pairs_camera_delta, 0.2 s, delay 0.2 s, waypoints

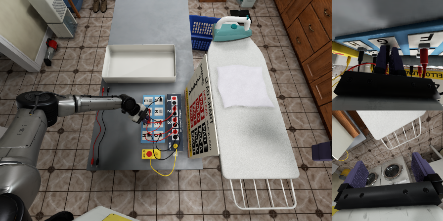R 417 116 354, 0 36 93, 96 28 -11, 94. L -111 56 845, 48 54 69, 49 -82 30, 11. Head 17 69. Camera 849, 0 -36 -93

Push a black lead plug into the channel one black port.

R: position x=+0 y=+0 z=+0 rotation rx=+0.0 ry=+0.1 rz=+0.3 | L: position x=-2 y=-4 z=-5 rotation rx=-0.4 ry=+0.1 rz=-0.1 grip=+10 | head pan=+0.1 tilt=+0.0
